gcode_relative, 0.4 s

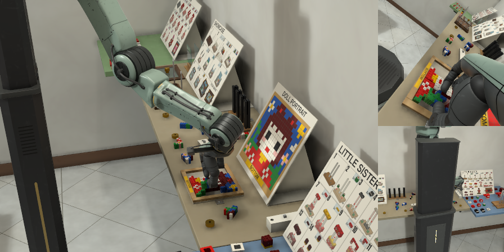R 379 -306 54, -2 3 -100, 9 100 3, 13, tips 23 33 129, 24 78 131, 8 53 76, -13 51 67. Base. Camera -58 -1732 940, 23 87 -43, 96 -28 -5

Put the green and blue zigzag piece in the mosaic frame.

G91 G1 X-0.2 Y0.1 Z-9.5 A0.2 B-0.2 C0.9 S0.0
M100 (thumb) -0.5 1.0 0.0
M100 (middle) 0.0 1.0 -0.8
